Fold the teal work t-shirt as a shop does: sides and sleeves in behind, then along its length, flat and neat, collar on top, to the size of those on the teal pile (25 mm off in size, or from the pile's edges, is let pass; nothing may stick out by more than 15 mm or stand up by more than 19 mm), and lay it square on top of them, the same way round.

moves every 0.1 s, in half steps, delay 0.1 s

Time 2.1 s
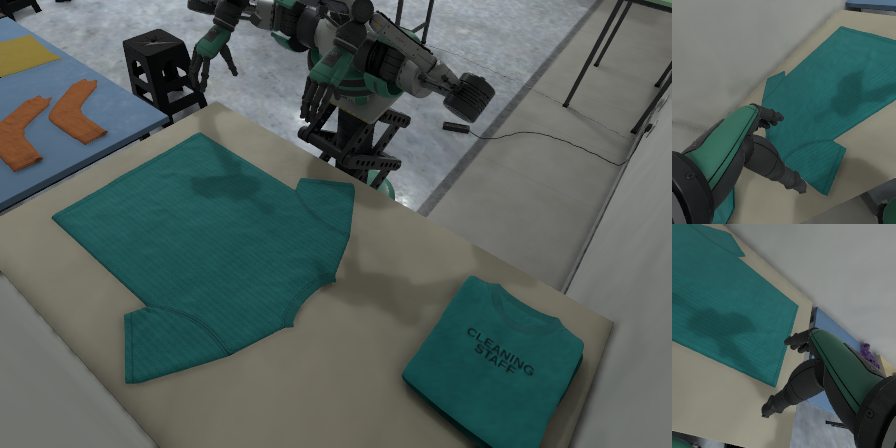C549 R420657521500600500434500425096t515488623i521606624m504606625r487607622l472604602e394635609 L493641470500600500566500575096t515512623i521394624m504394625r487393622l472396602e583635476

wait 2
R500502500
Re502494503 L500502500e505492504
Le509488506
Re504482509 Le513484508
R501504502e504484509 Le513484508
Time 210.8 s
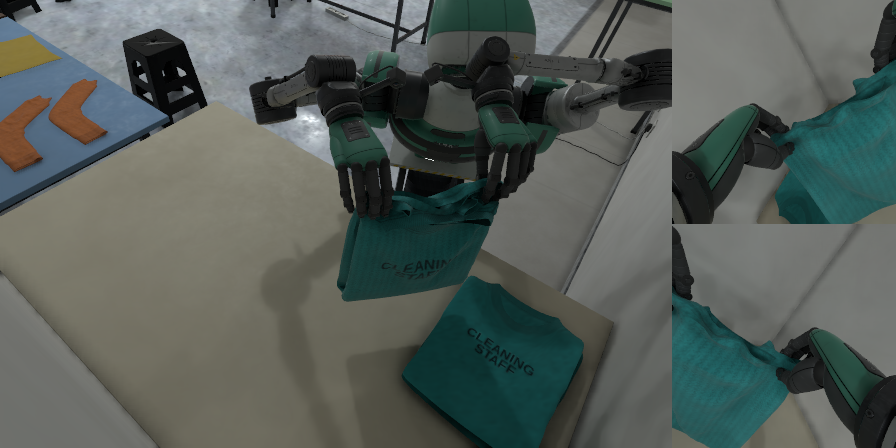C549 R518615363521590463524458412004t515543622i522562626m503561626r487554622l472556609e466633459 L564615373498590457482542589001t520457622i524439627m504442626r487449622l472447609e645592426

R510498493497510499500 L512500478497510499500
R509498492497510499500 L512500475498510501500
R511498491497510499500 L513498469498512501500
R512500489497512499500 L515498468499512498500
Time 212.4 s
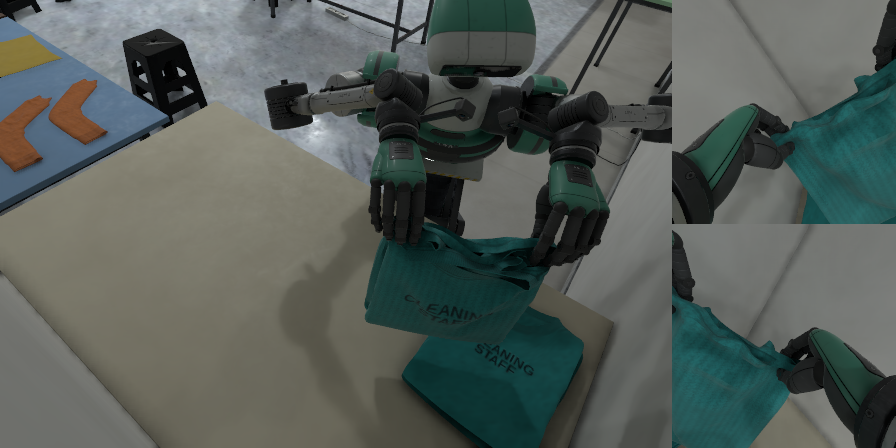C549 R530616350507587450488451413003t514543622i522562626m503561626r487555622l472556609e475628449 L577616340483587454518549585001t521457622i524439627m504442626r487449622l472447609e663608421

R522500476494516499500e527486482 L517500450496514501500
R524500474494514499500 L516500448494514499500
R524502474496514501500 L514500449494514499500
R524502474496514501500 L513502451494512499500
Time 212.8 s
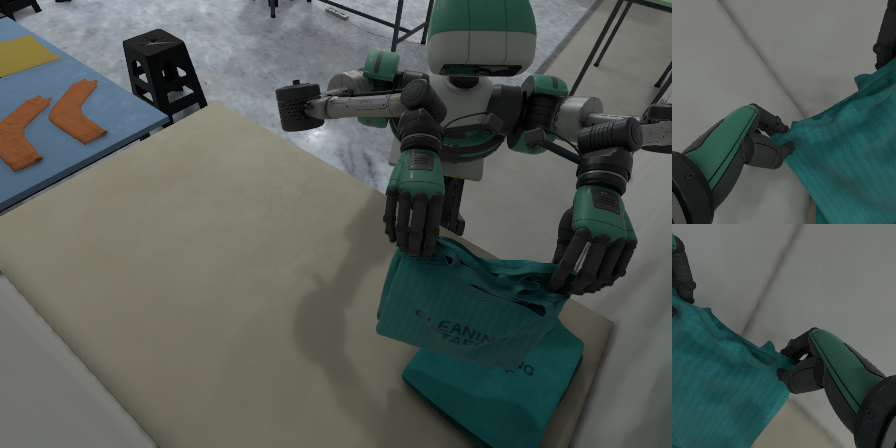C549 R534616345502585448480449416003t514543622i522562626m503561626r487555622l472556609e482625444 L580616330479586453526551582001t521457622i524440627m504442626r487449622l472447609e664612418

R522502476496512501500 L512502453496512501500e492508491
R520502477496512501500 L512502456496512501500
R519502478496512501500 L511500459496512501500
R518500481496512501500 L508502461497512502500
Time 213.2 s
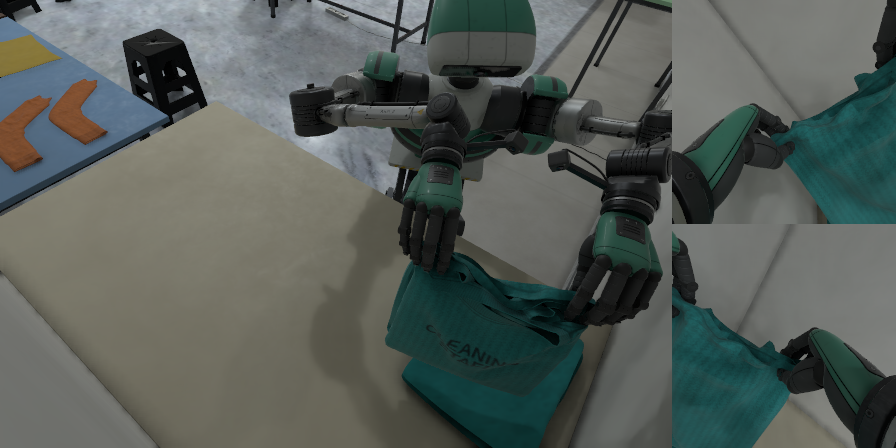C549 R539617338496584445471447420003t513543622i522561626m503561626r487555622l472556609e490624439 L583617319475585453535553577001t521457622i524440627m504442626r487449622l472447609e663614416

R515502483497512499500 L507502464497512502500
R514502486498512501500 L507502467497510502500
R514502486497510502500 L506502469498510501500
R514502488497510502500 L504504473498510501500
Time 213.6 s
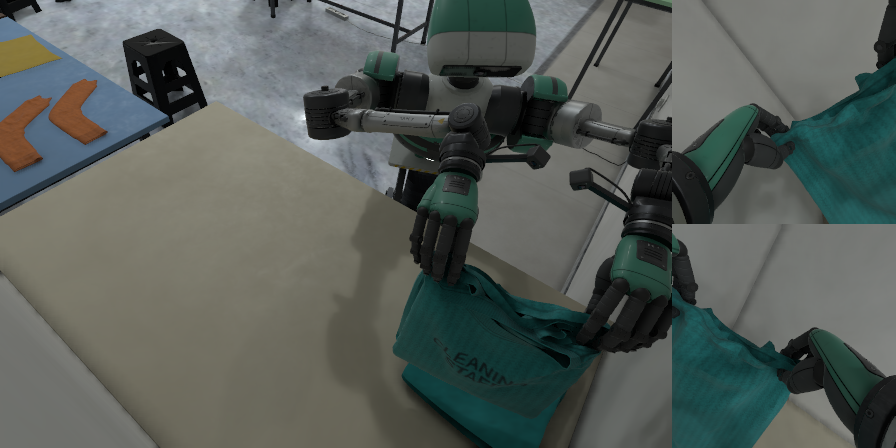C549 R542618334491583444465445424003t513543622i522561626m503561626r487555622l472556609e497623436 L584618311470584454540555573001t521457622i524440627m504442626r487449622l472447609e659618413

R512504489498510501500 L503504476497510499500
R509504489498510501500 L502502477497508499500
R508504490498508501500 L501502480498508501500
R507502493498508501500 L502504482498506501500
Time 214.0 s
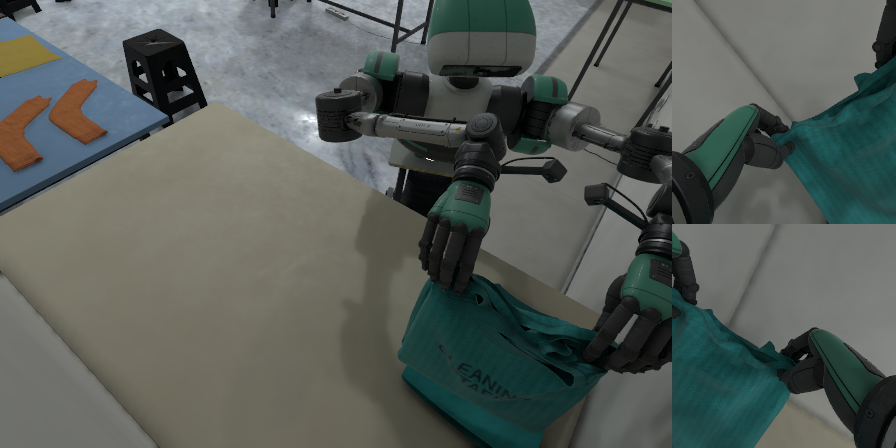C549 R545619332487582444460444427003t513543622i522561626m503561626r487555622l472556609e503623434 L584619306467583455545556570000t521456622i524440627m504443626r487449622l472447609e655622410

R507502493497506499500 L502504484498506501500
R508502494497506499500 L502502484498506501500
R507502496 L501502487498506501500
R507502496500504500500 L501504490498504501500
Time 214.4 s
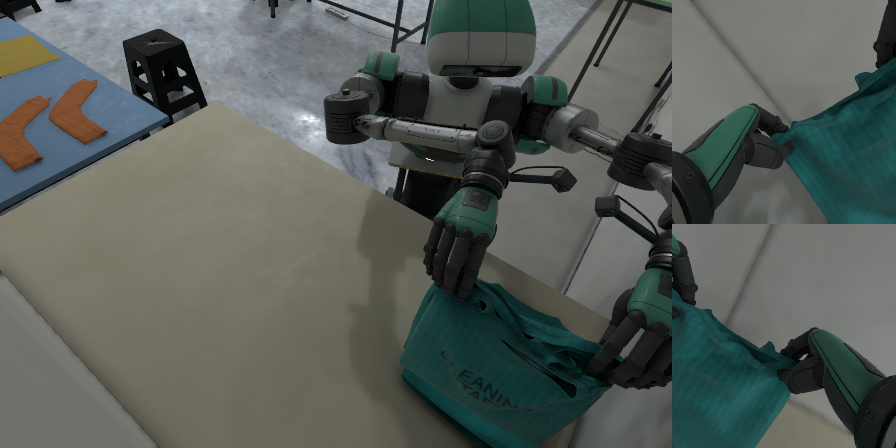C549 R546620330484581444457443430003t513543622i522561626m503561626r487555622l472556609e507623432 L585620302464582456548557567000t522456622i524440627m504443626r487449622l472447609e651624408

R504502495500504500500 L500502493498504501500
R503500498498504501500 L500500493
R502500499 L501500494
R500500500500502500500 L501500497500502500500
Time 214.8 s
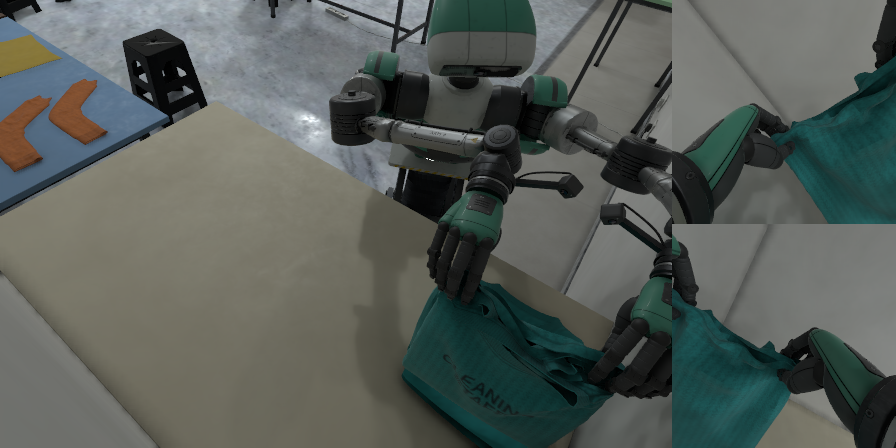C549 R547620328482581444455443432003t513543622i522561626m503561626r487555622l472556609e510623432 L585620300463582456549557565000t522456622i524439627m504443626r487449622l472447609e648625407

hold
R501498502 L498498501
hold
hold
hold
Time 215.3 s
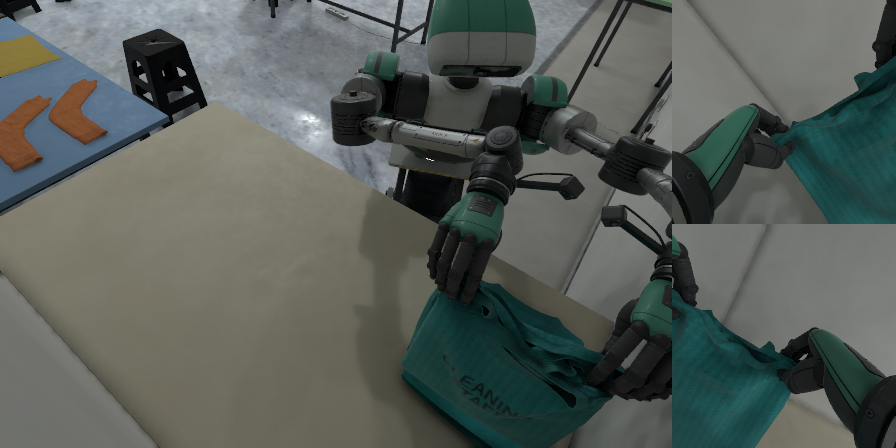C549 R547620328482581444455443432003t513543622i522561626m503561626r487555622l472556609e510623431 L585621299462582457550557565000t522456622i524440627m504443626r487449622l472447609e647626406

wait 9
R499502498e499492503 L499502498
R498508494e501496502 L498506494
R497510492498500501500 L497510492
R497510492 L496510493498500501500
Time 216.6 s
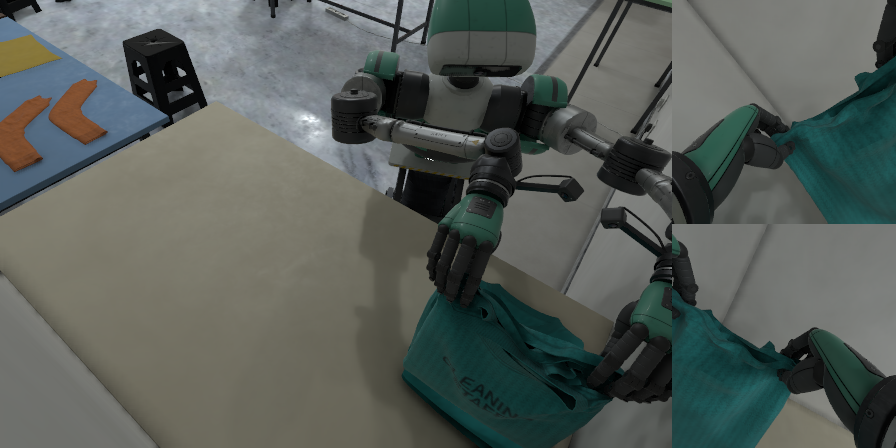C549 R547621328482581444455443432003t513543622i522561626m503561626r487555622l472556609e510622432 L584621299462582457550557565000t522456622i524440627m504443626r487449622l472447609e646626406

R497512495 L497514495
R497512495 L497512495
R498512497498500501500 L499510496
R501510497 L499510496498500501500
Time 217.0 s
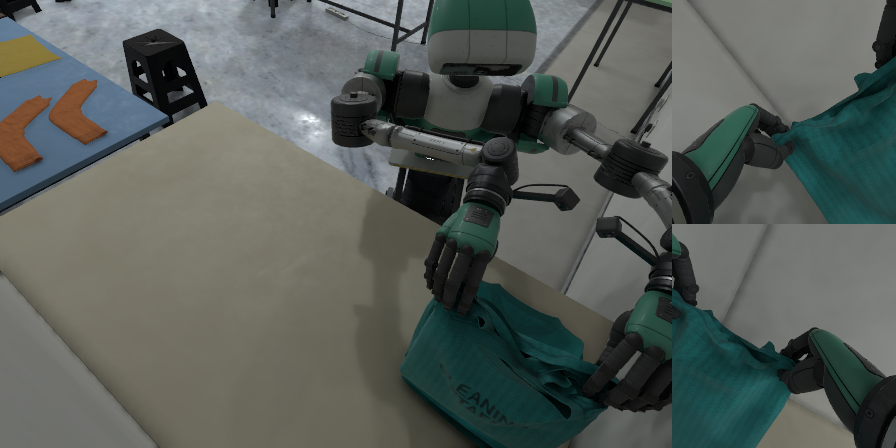C549 R546624326481581444455442432003t513543622i522561626m503561626r487555622l472556609e510624431 L584624297462581456550558564000t522456622i524439627m504443626r487449622l472447609e645627406

R501512497 L499512498
R501514497 L500514500
R500514500 L502514499
R501514502 L501512502
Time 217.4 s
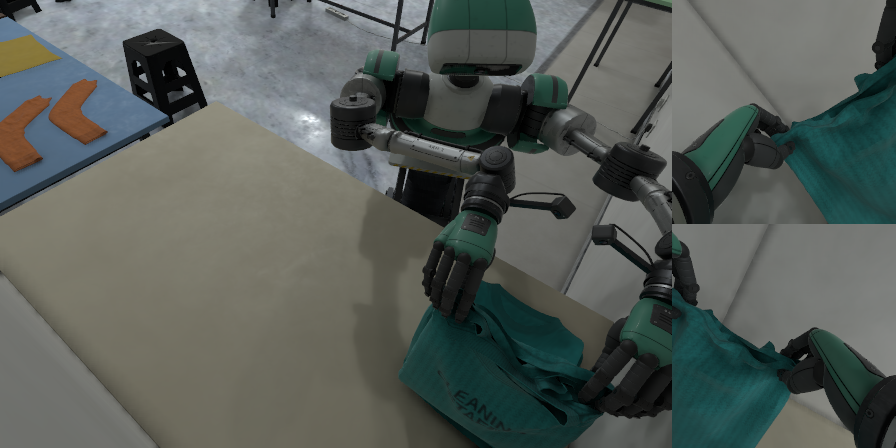C549 R546627325481580443455442432003t513543622i522561626m503561626r487555622l472556609e510625431 L584627296462581456550559564000t522456622i524439627m504443626r487449622l472447609e646629405

R502514503 L503512505
R504512507 L504514507
R508512512 L507514510
R510514515 L512514514
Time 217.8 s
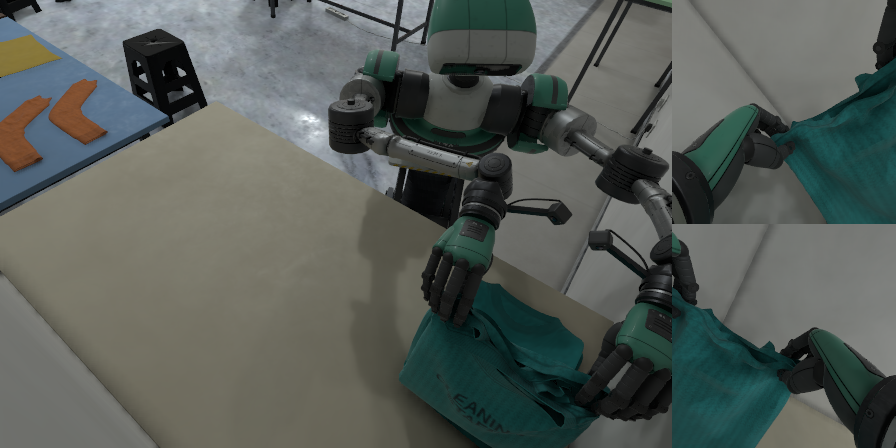C549 R547631325481580443455442432003t513543622i522561626m503561626r487555622l472556609e509627431 L584630297462581456550559564000t522456622i524439627m504443626r487449622l472447609e648631405

R511516517 L514514517
R514516517 L515514519e538502510
R515516519e494504499 L515516519e537500512
R515516519e496500501 L515516519
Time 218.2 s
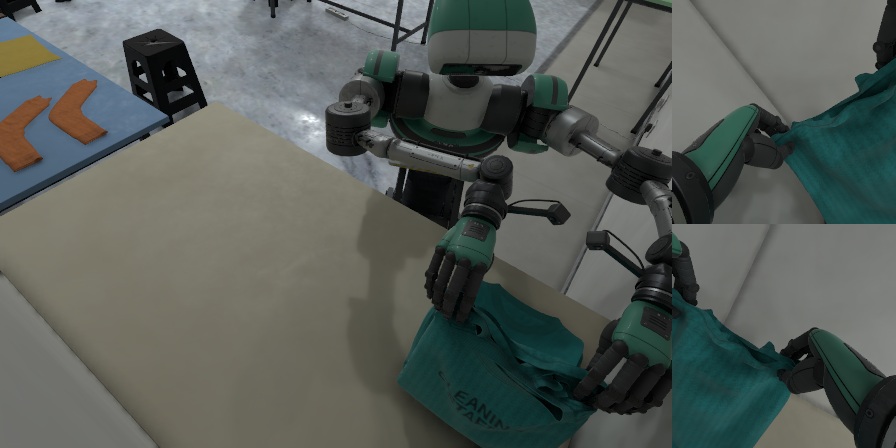C549 R549634329481580443455442432003t513543622i522561626m503561626r487555622l472556609e507629430 L587634300462581455549559564000t522456622i524439627m504443626r487449622l472447609e656632407

R514512522e496502501 L514512522
R516516523e496504501 L517516525
R518518524 L518518524
R519518525 L519518525
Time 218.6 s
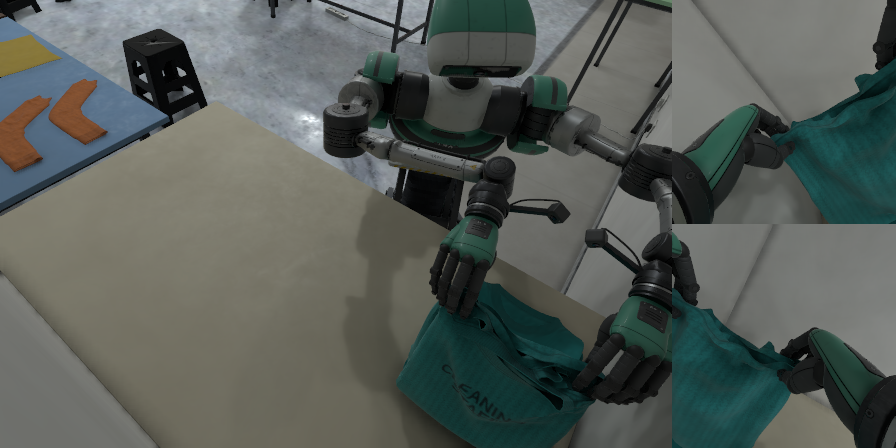C549 R552638333481580443455441432003t513543622i522561626m503561626r487555622l472556609e506629431 L590638304462581455549559564000t522456622i524439627m504443626r487449622l472447609e663633410

R522518526 L521518527
R523518528 L522518529502500499500
R524520529502500499500 L522518529
R522520529 L522518529
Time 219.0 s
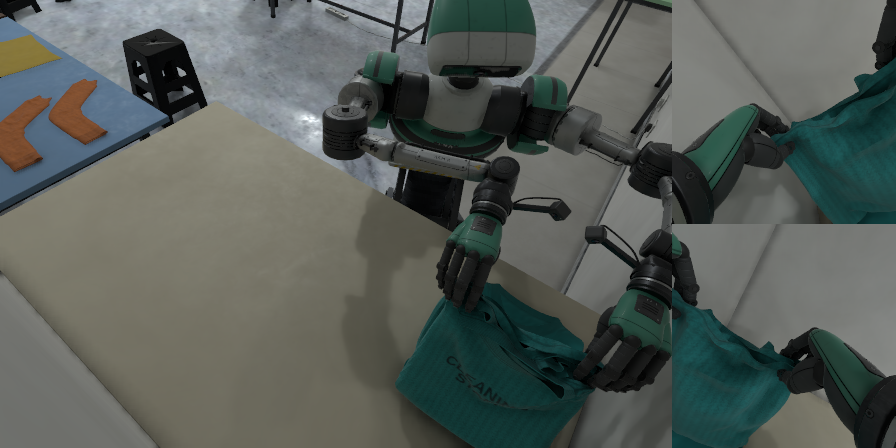C549 R557642339481580443455441432003t513543622i522561626m503561626r487555622l472556609e506631430 L594642310462581456549558564000t522456622i524439627m504443626r487449622l472447609e671634414

R521520527 L522520529502502499500
R521520527502502499500 L521522527
R521520527e506502498 L519520525
R519522525e504500499 L519522525502500499500
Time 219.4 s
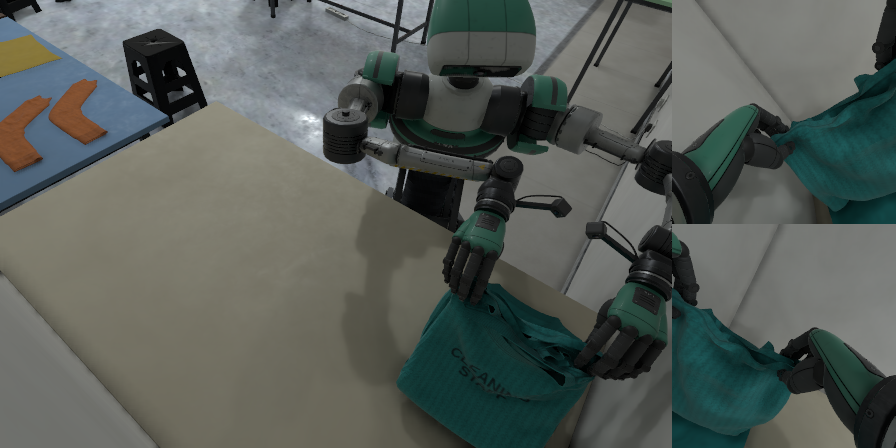C549 R561647345482581444455442432003t513543622i522561626m503561626r487555622l472556609e507633430 L599647316462582456550558564000t522456622i524439627m504443625r487449622l472447609e678636419

R518522524502500499500 L519522525
R518524524 L518524524502500499500
R518524524 L518524524
R518524524 L517524525502500499500
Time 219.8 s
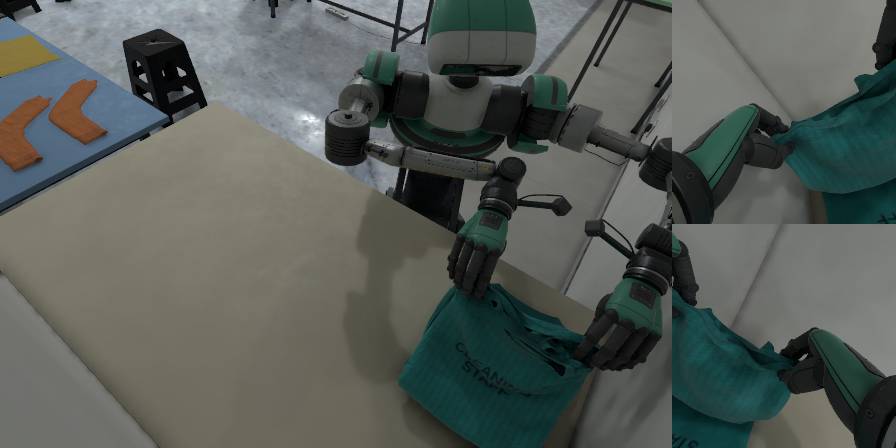C549 R565652350482581445454443431003t513543622i522561626m503561626r487555622l472556609e507634429 L603652321463582457550557565000t522456622i524439627m504443625r487449622l472447609e684638423

R517522522502500499500 L516522523
R517524522 L516522523502500499500
R517524522502500499500 L516524523
R514524522 L516524520502502499500
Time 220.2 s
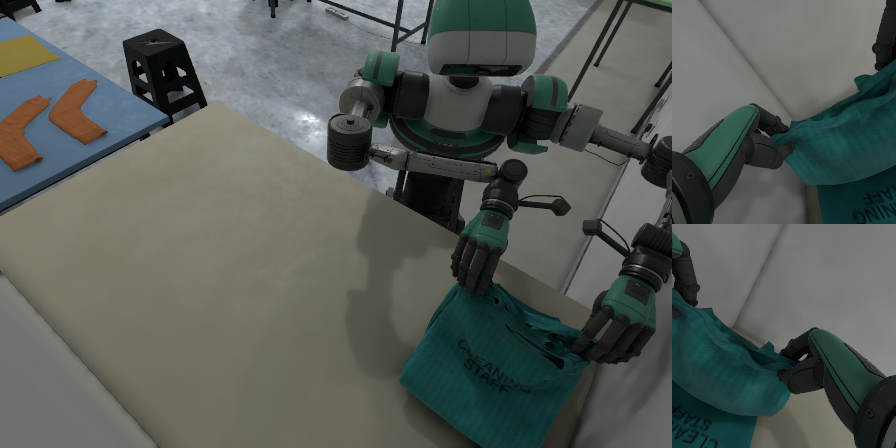C549 R569657355483582445454444431003t513543622i522561626m503561626r487555622l472556609e509637429 L607657326463583457550556566000t522456622i524439627m504443625r487449622l472447609e689640428

R514524522502500499500 L516524520
R516524520 L514524522502500499500
R516524520502500499500e508506497 L513524520
R515524519e508504497 L515522519502500499500
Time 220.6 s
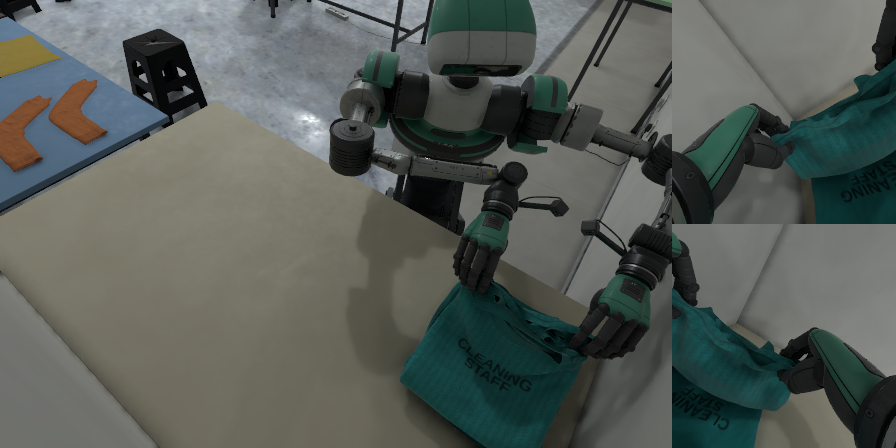C549 R572662359483582446454445430003t513543622i522561626m503561626r487555622l472556609e510639428 L610662330463583458551555566000t522456622i524439627m504443625r487449622l472447609e692642432

R512522518 L513524520
R512522518502500499500 L514522517502500499500
R514522517 L512522518503500498500
R513522516502500499500 L511522517
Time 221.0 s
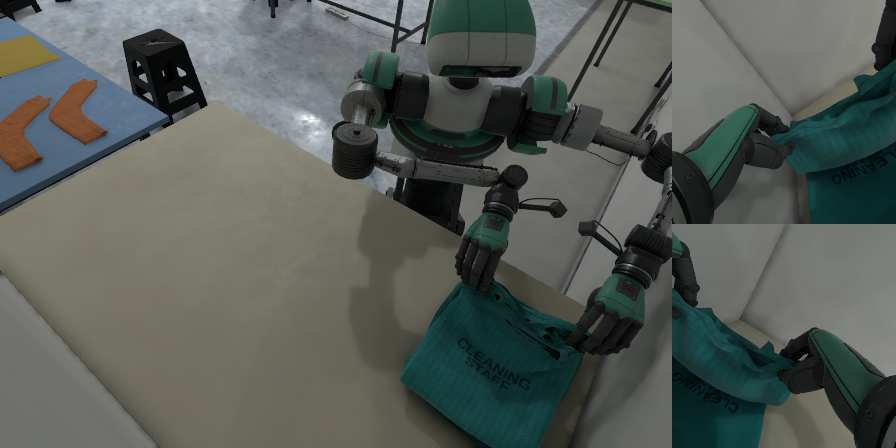C549 R576668364484583447454446430003t513543622i522561626m503561626r487555622l472556609e512641427 L613668335464584459551554567000t522456622i524439627m504443625r487449622l472447609e695644436

R511522517502500499500 L511524517
R511522517 L512522514502500499500
R510522515502500499500 L510520515
R509522513503502498500 L510520515502500499500
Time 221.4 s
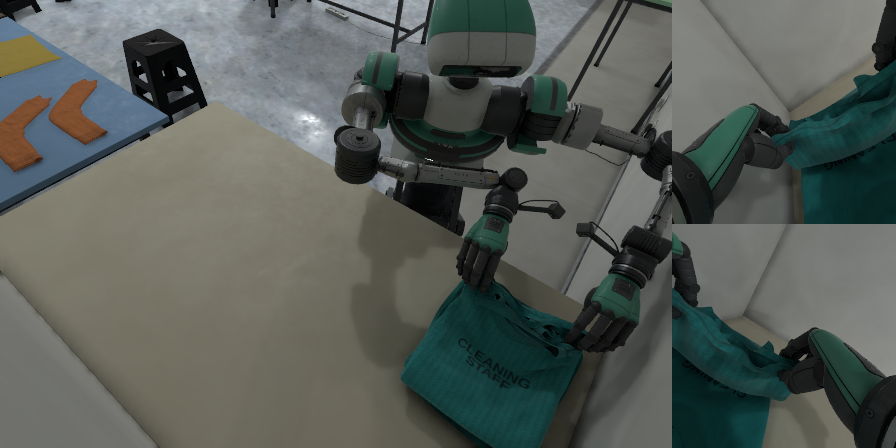C549 R578673367484584448453447429003t513543622i522561626m503561626r487555622l472556609e514644427 L616673338465585460552553567000t522457622i524440627m504443625r487449622l472447609e697645439

R509520513 L509520513502502499500
R511520512 L509518513502502499500
R511518512e507502500 L508518512502500499500
R508516512502500499500 L508518512
